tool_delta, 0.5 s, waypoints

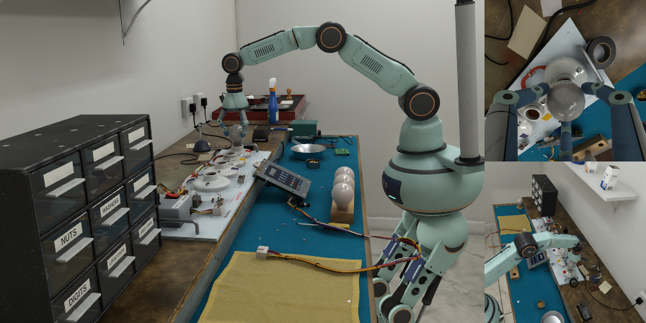R -35 353 1692, 0 100 0, 100 -1 6, 57, tips 0 -36 146, 32 19 147, -31 20 146. Base. Camera 1385, -1 27 96, 100 4 0

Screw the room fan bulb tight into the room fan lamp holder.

R498500500500500427508t500496500i503502500m497502500 B500500500
